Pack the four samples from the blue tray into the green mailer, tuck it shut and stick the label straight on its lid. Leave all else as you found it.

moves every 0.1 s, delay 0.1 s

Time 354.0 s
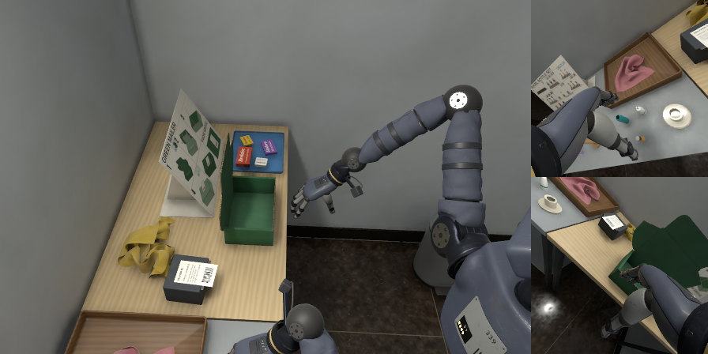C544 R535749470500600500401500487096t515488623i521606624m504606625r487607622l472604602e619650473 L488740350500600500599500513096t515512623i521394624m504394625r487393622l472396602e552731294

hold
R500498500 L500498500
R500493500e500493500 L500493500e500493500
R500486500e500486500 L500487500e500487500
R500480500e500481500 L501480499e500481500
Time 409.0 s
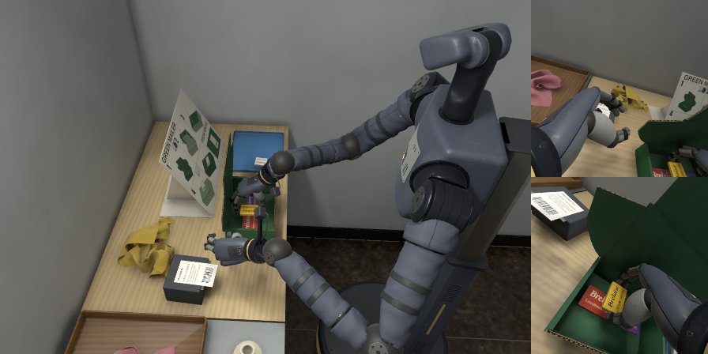C544 R484764487501600500400501505055t515512624i524581625m506582625r490543556l478542551e572734532 L467738438476559577596500529030t515475624i523431625m507431625r490459566l479461559e559727354

R501528500
R501521500
R501515500
R500511500
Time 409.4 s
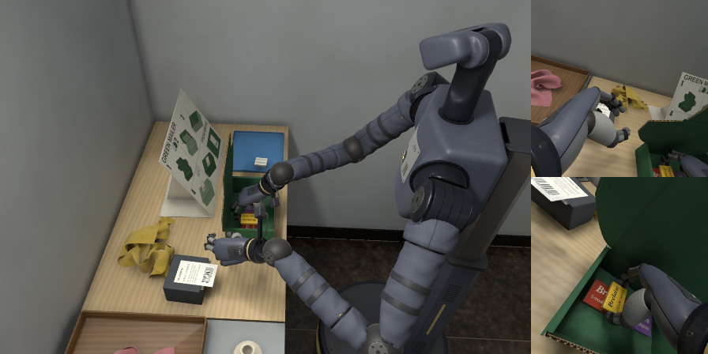C544 R484775487501600500400501505055t515512624i524581625m506582625r490543556l478542551e575736531 L466738438476559577596500529030t515475624i523431625m507431625r490459566l479461559e559727354

R500505500
hold
R500500500
hold
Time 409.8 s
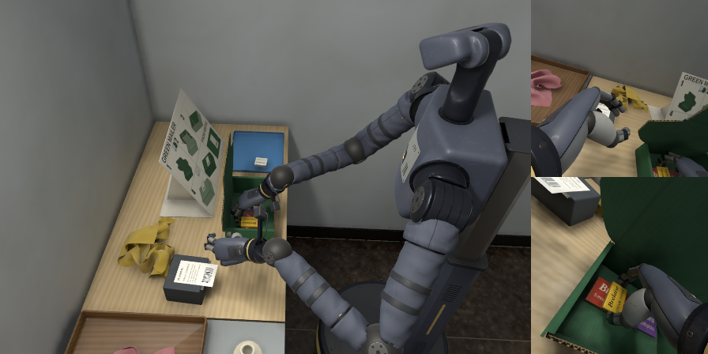C544 R484778487501600500400501505055t515512624i524581625m506582625r490543556l478542551e576737530 L466738438476559577596500529030t515475624i523431625m507431625r490459566l479461559e559727354

Rt500514499i499494500m500493499
R500499500t500505500i500498500m500498500
R500498500t500499500i500501500m500501500
Rt500498500i500502500m500502500
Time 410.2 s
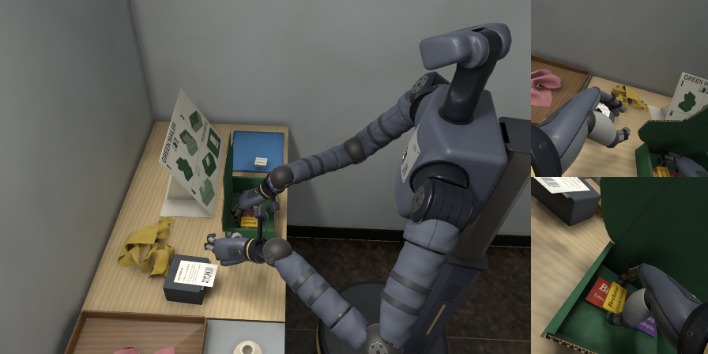C544 R484778487501600500400501505057t515511624i524582626m506582626r490543556l478542551e576737530 L467738438476559577596500529030t515475624i523431625m507431625r490459566l479461559e559727354

R500497500t500497500i500503500m500503500
R500492500t500496500i500504500m500504500
R500485501t500495500i500506500m500505500r500498503l501498502
R500473501i500504500r500497504l500499503e493493506
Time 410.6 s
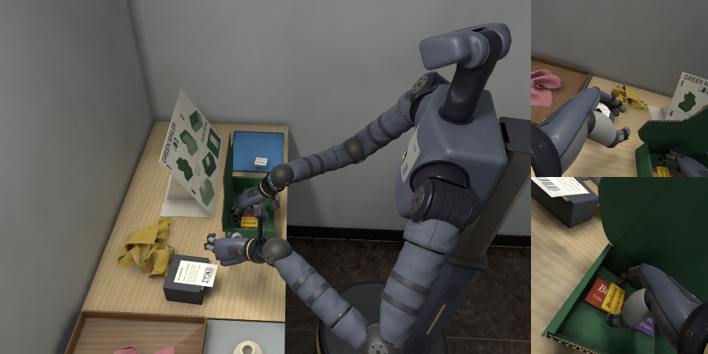C544 R484776487501600500400501505064t515507624i524586626m506586625r490543556l478542551e575737530 L467738438476559577596500529030t515475624i523431625m507431625r490459566l479461559e559727354

R500463502r500498506l501498505
R501460509m500501500l500499503
R502464521500501500500l501498503
R504477536r500500502l500499503
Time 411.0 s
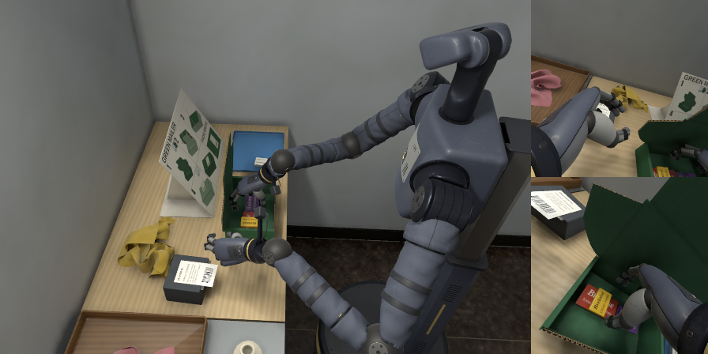C544 R484761489500600500400500505070t515504624i524589626m506589625r490540562l479540556e573734533 L466738438476559577596500529030t515475624i523431625m507431625r490459566l479461559e559727354

R505491549500502500500r500500502
R505498555500502499500r500500502
R505500555500502499500r500500502l500500501
R505500554500502500500
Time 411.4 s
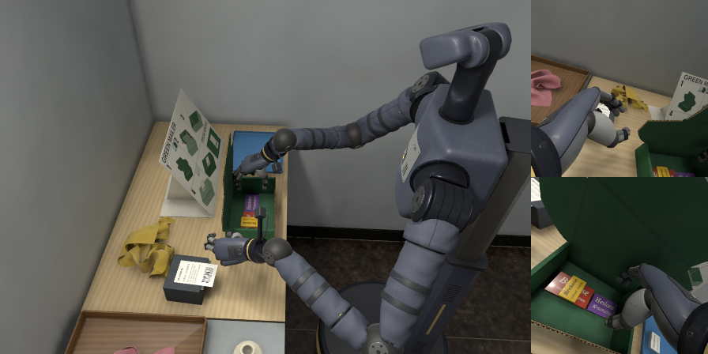C544 R486756510500600500400500508070t515504624i524589626m506589625r490540565l478539559e577732545 L467738438476559577596500529030t515475624i523431625m507431625r490459566l479461559e559727354

R505501554500503500500e519492531
R506501554
R506502555500502500500
R507504554500502500500
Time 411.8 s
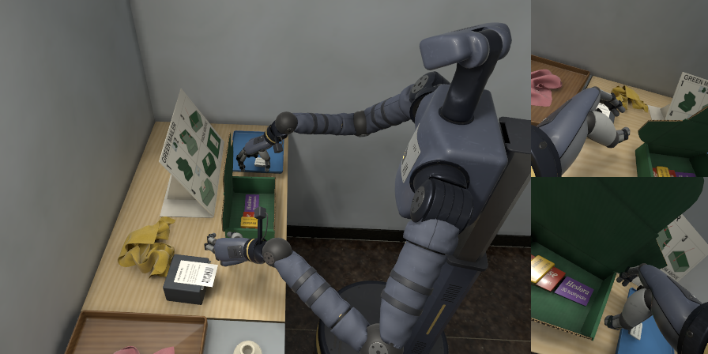C544 R489757533500600500401500511070t515504624i524589626m506589625r490540566l478539559e585729557 L467738438476559577596500529030t515475624i523431625m507431625r490459566l479461559e559727354

R508505554500503500500
R509506553
R509508552501502500500
R508509544501502500500
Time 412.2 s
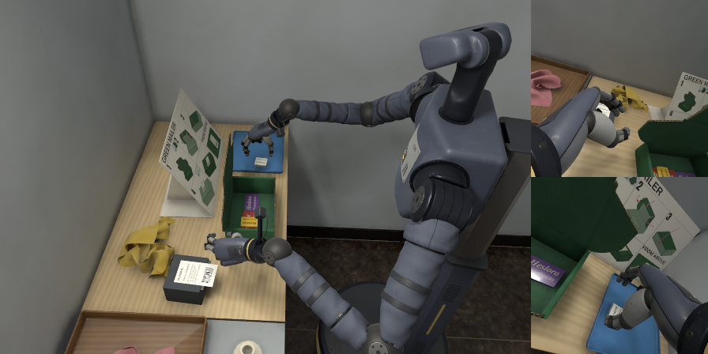C544 R493759555500600499401501514070t515504624i524589626m506589625r490540566l478539559e593725567 L467738438476559577596500529030t515475624i523431625m507431625r490459566l479461559e559727354

R506509533500502500500
R503511519
R501512508
R501508501
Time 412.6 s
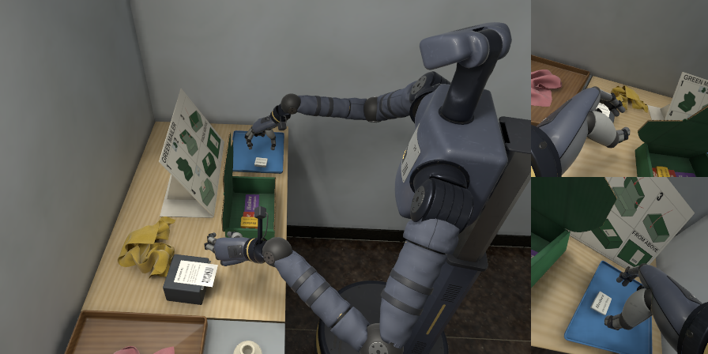C544 R495764568500600500401501516070t515504624i524589626m506589625r490540566l478539559e598723571 L467738438476559577596500529030t515475624i523431625m507431625r490459566l479461559e559727354

hold
hold
hold
R500509500t500502500m500499500
R499519500t500508500i500497500m500496500r500500499
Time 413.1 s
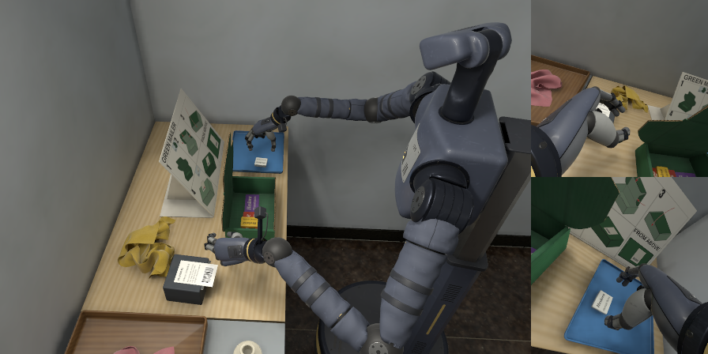C544 R495765568500600500401500516070t515504624i524589626m506589625r490540566l478539559e599723570 L467738438476559577596500529030t515475624i523431625m507431625r490459566l479461559e559727354

R500527500t500502500i500499500m500499500r499500500
R500529500500500501500t500508500i500496500m500496499r500500499l501501499
R500526500t500499500i500499500m500499500r500500501l501500500
R500519500m500500501
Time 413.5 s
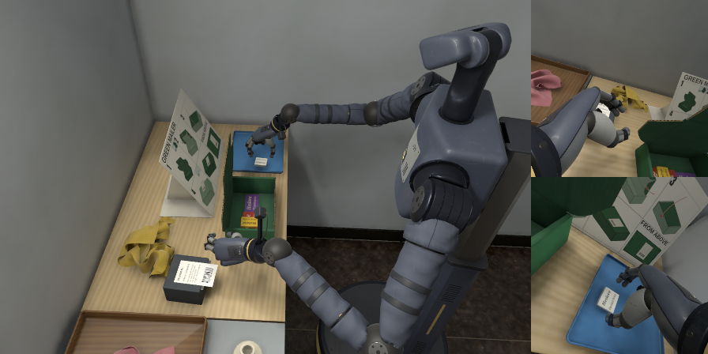C544 R495775568500600500401500516063t515509625i524587626m506586625r490540565l479539559e599726568 L466738438476559577596500529030t515475624i523431625m507431625r490459566l479461559e559727354

R500514499m500501501l500500501
R500511499t500498500m500501500
R500506500
R500502501
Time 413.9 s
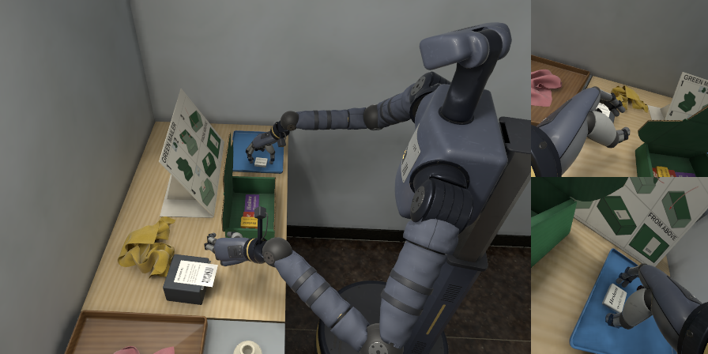C544 R495782568500600500401500516064t515508625i524586626m506586626r490540566l479539560e599728566 L467738438476559577596500529030t515475624i523431625m507431625r490459566l479461559e559727354

hold
hold
Rt500504500i500497500m500496500
Rt500511500i500489500m500488500
Rt500511500i500489500m500488500
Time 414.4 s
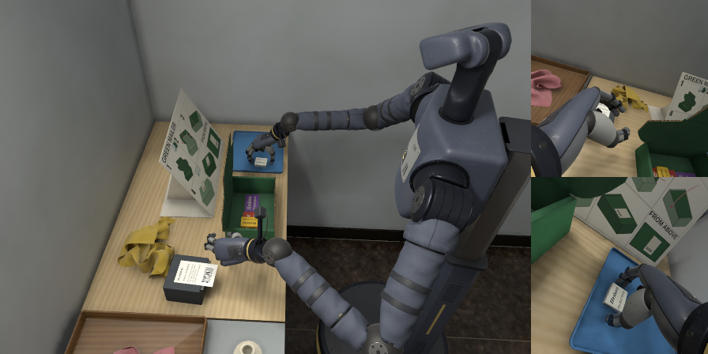C544 R495782568500600500401500516060t515509625i524584626m506584626r490540566l479539560e599728566 L467738438476559577596500529030t515475624i523431625m507431625r490459566l479461559e559727354

Rt500511500i500488500m500488500
Rt500502500i500498500m500498500
Rt501505499i499498499m500498499r500500499l500500499
Rt501513498i499496499m500495498r500500497l500500497
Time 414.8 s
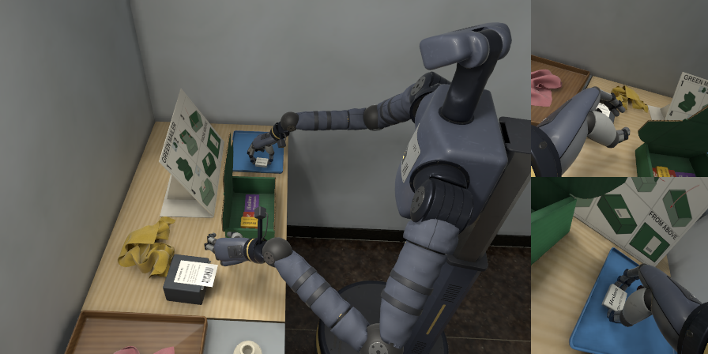C544 R495782568500600500401500516045t515515625i524575626m506575626r490540566l479539560e599728566 L467738438476559577596500529030t515475624i523431625m507431625r490459566l479461559e559727354

Rt501518496i499492498m500492497
Rt501517497r500500497l501501497
Rt501518497i499490499m500490498r500500497
Rr500500497l501501498
Rr500500497l500500498
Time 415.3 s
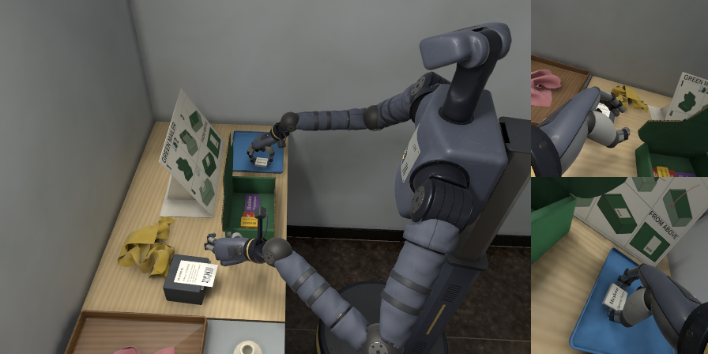C544 R495782568500600500401500516043t515517624i523575625m507575625r490540562l479540556e599728566 L467738438476559577596500529030t515475624i524431625m507431625r490459566l479461559e559727354

hold
Rm499491497r500501497l500500498
R500498500
R500491500
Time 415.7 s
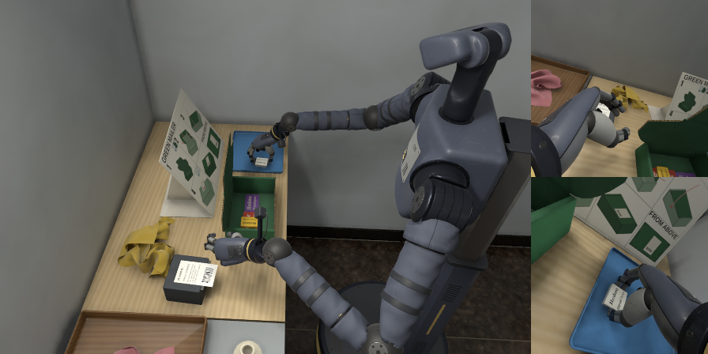C544 R495782568500600500401500516043t515517624i523575626m506575625r490541558l479540553e599728566 L467738438476559577596500529030t515475624i523431625m507431625r490459566l479461559e559727354

R500481500i500491498r500501498l500501498
R500469498
R499461494500499500500
R497461482500498500500r499501499l500501500
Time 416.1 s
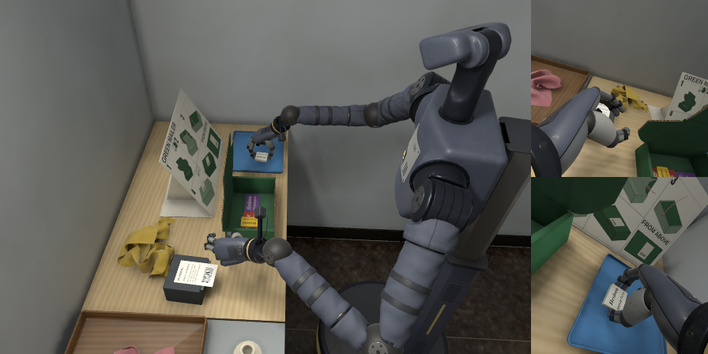C544 R495773567499600500401499516043t515517624i524574625m506574625r490542556l478541551e599726567 L467738438476559577596500529030t515475624i523431625m507431625r490459566l479461559e559727354

R495465469500498499500
R493475457500497499500
R492484451500497500500
R492490448500497500500e481506485
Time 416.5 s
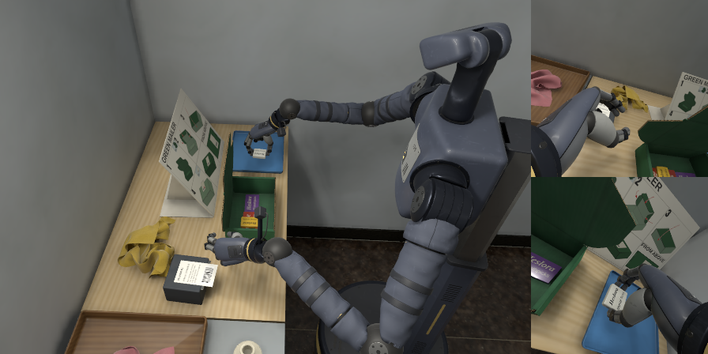C544 R492760553500600500401500513043t515517624i524574625m506574625r490542556l478542551e595725567 L467738438476559577596500529030t515475624i523431625m507431625r490459566l479461559e559727354

R492492448500497500500e480505482
R492494448500497500500e479506479
R492496447500497499500
R492498448500497499500
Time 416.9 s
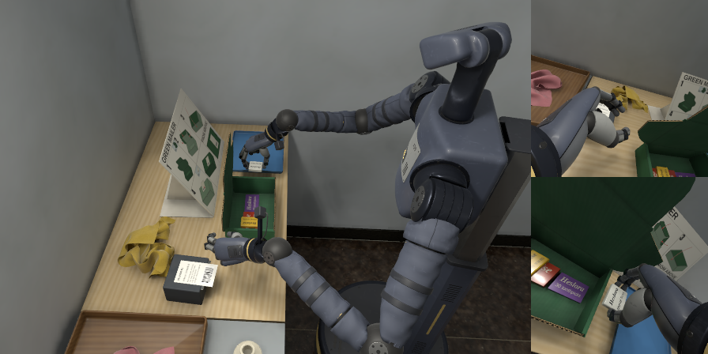C544 R489757531500600500400500508043t515517624i524574625m506574625r490542556l478542551e587728560 L467738438476559577596500529030t515475624i523431625m507431625r490459566l479461559e559727354

R492501451500497500500
R494507464
R497511479500499500500
R500509492
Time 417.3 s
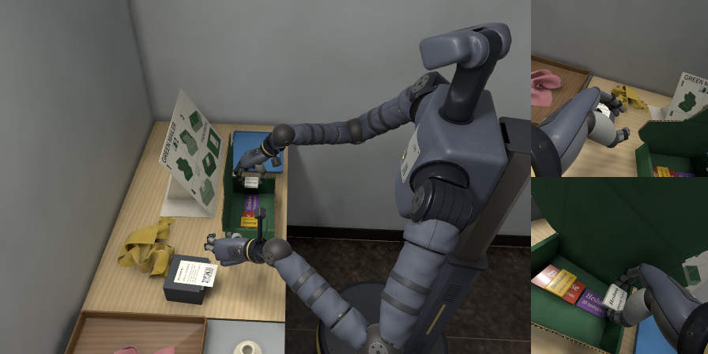C544 R485758513500600501400500505043t515517624i524574625m506574625r490542556l478542551e579730549 L466738438476559577596500529030t515475624i523431625m507431625r490459566l479461559e559727354

R500504498
hold
hold
R500509500
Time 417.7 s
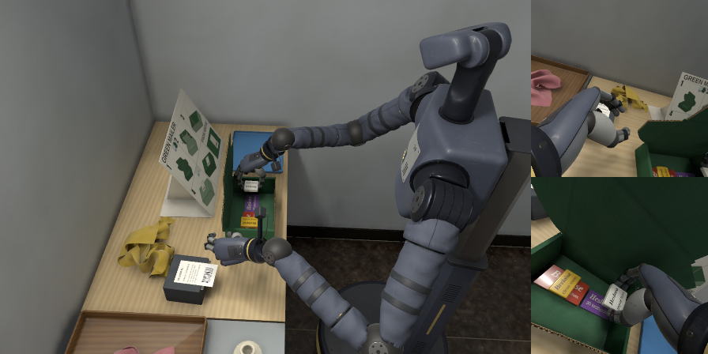C544 R485760512500600501400500505043t515517624i524574625m506574625r490542556l478542551e579731547 L467738438476559577596500529030t515475624i523431625m507431625r490459566l479461559e559727354

R500520500
R501530500
R500533500
R500530501
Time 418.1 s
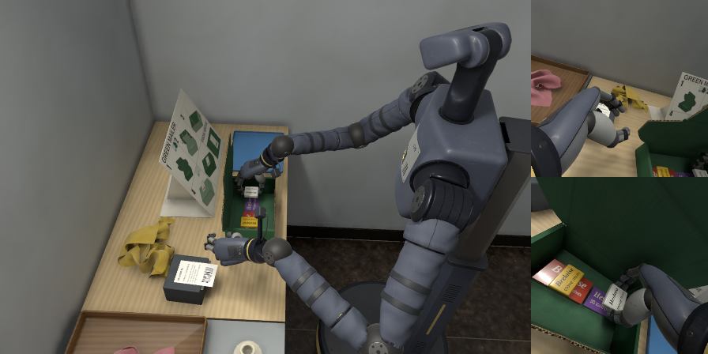C544 R485769512501600500400501505043t515517624i524574625m506574625r490542556l478542551e580733546 L467738438476559577596500529030t515475624i523431625m507431625r490459566l479461559e559727354

R500523501
R501517500
R501512500
R500507500
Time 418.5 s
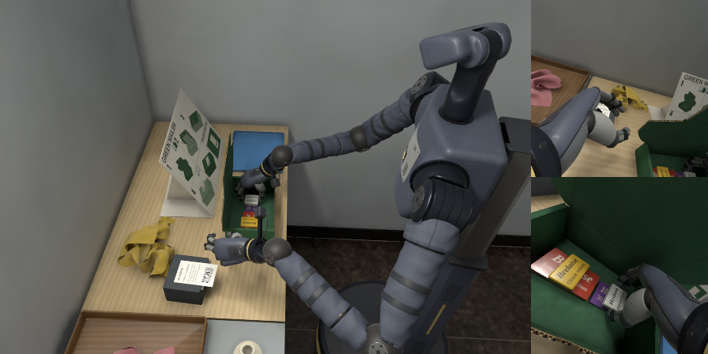C544 R485779512501600501400500505043t515517624i524574625m506574625r490542556l478542551e583735544 L466738438476559577596500529030t515475624i523431625m507431625r490459566l479461559e559727354

hold
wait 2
R500499500t500509499i499496499m500496499
Rt499500500i500499500m500499500
R500498500t500499500i500501500m500501500
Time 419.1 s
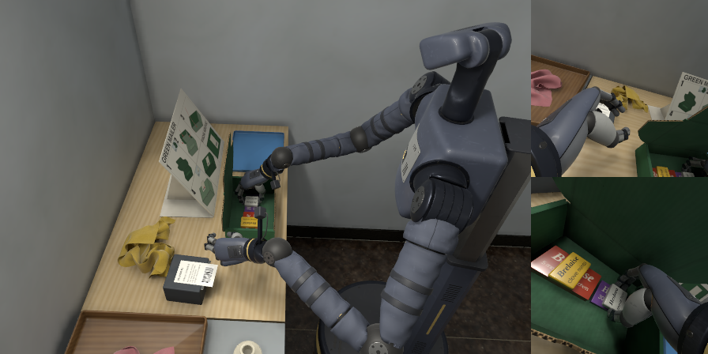C544 R485780512500600501400500505043t515516624i524575625m506574625r490542556l478542551e583736544 L467738438476559577596500529030t515475624i523431625m507431625r490459566l479461559e559727354

R500497500t500498500i500503500m500503500
R500494500t501497500i500504500m500504500
R500488500t500494500i500507500m500507500r500499502l500499501
R500476500t500496500r500498506l501498505
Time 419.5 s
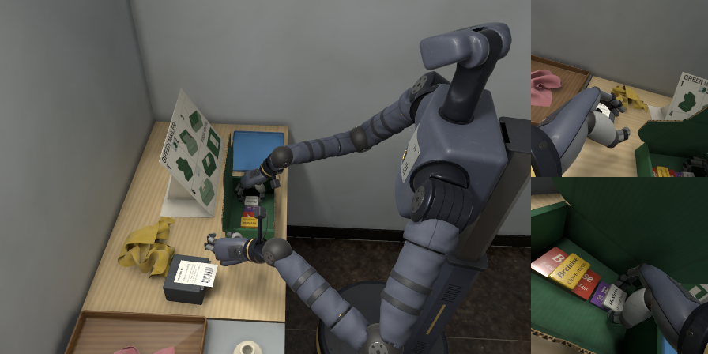C544 R485778512500600501400500505049t515513625i524578625m506578625r490542556l478542551e583735544 L467738438476559577596500529030t515475624i523431625m507431625r490459566l479461559e559727354

R500465501r500499505l500499503
R501459503l501498503
R502460506499500500500t500501500r500500502l501498503e493489513
R502466514494502501500r500500502
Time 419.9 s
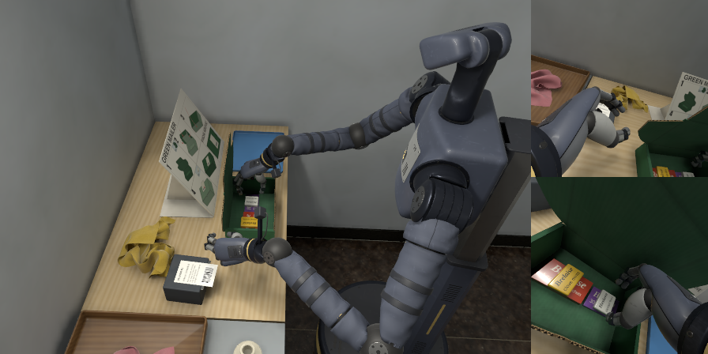C544 R485765512500600501400500505059t515509625i524583625m506583625r490541561l478540555e581733547 L466738438476559577596500529030t515475624i523431625m507431625r490459566l479461559e559727354

R504474523489504502500r500500502l500500502
R505481531485505503500r500500502l500500502
R506485536483505504500r500500502
R507487537483506504500r500500502
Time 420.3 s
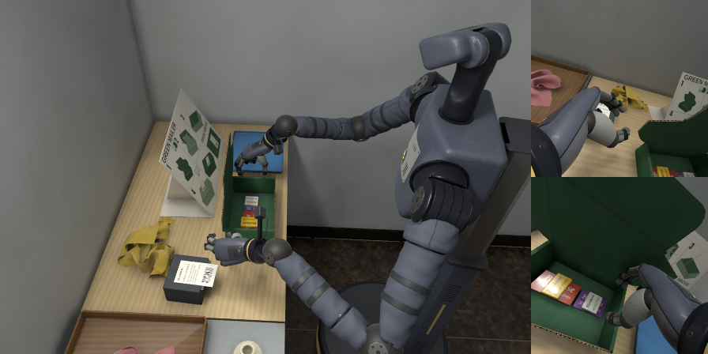C544 R487753521496599487401498510058t515510625i524583625m506583625r490541564l478539558e584730554 L466738438476559577596500529030t515475624i523431625m507431625r490459566l479461559e559727354

R507487537483506503500l500501501
R504488536483506503500
R501488534483506504500
R496489532483506504500
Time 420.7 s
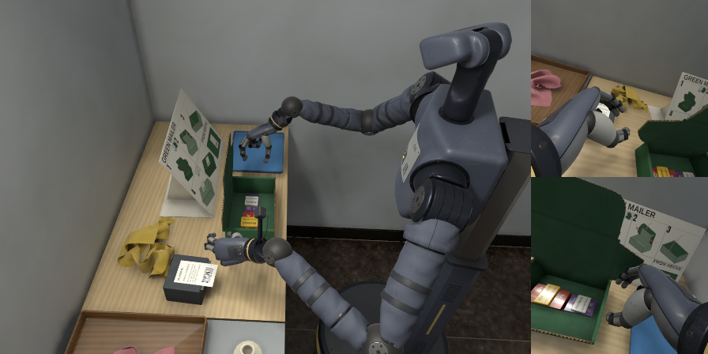C544 R489747535489592463402496519058t515510625i524583625m506583625r490541566l478539560e594729562 L467738438476559577596500529030t515475624i523431625m507431625r490459566l479461559e559727354

R490488530483506503500 L500500501
R480488526483506503500 L500499507
R471487521483506504500 L500498514
R467488515483506504500 L501498519
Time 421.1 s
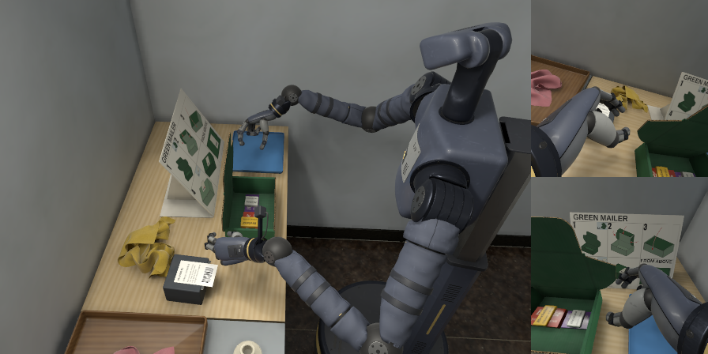C544 R485742547480579443404497529058t515510625i524583625m506583625r490541566l478539560e594728563 L467738439476559577596500529030t515475624i523431625m507431625r490459566l479461559e559728355

R470490507484506503500 L501499520
R481494496487505503500 L501498518500499500500
R491497488490504503500 L501498515
R498500489495503501500 L502498510
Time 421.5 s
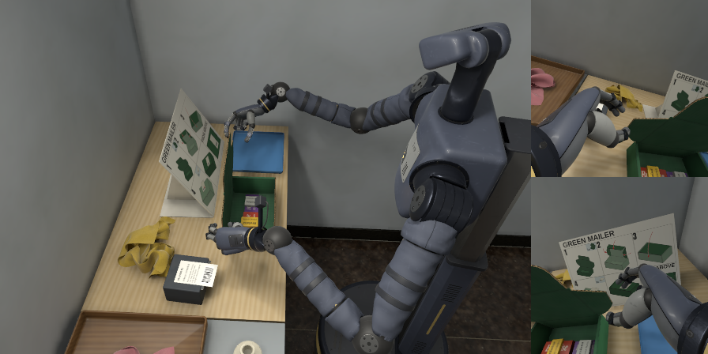C544 R472737550471563428407499536058t515510625i524583625m506583625r490541566l478539560e585727559 L467737447476559577595500530030t515475624i524431625m507431625r490459566l479461559e557732361

hold
R500500499500500500500
hold
hold
